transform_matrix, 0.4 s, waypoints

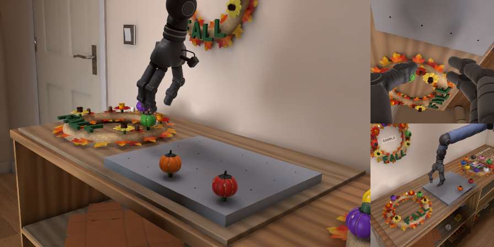R 749 -213 167, 7 28 -96, -99 14 -3, 55, tips 0 -39 176, 15 38 178, -15 38 178. Camera -162 -802 372, 85 47 -24, 49 -87 3
matrix: -0.126 -0.990 0.066 0.749 -0.951 0.139 0.277 -0.213 -0.284 -0.028 -0.958 0.167; gripper: 0.055; thumb: 0.000 -0.039 0.176; index: 0.015 0.038 0.178; middle: -0.015 0.038 0.178

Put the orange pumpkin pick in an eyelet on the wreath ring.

matrix: -0.135 -0.990 0.042 0.629 -0.958 0.141 0.249 -0.315 -0.252 -0.007 -0.968 0.149; middle: -0.015 0.039 0.178
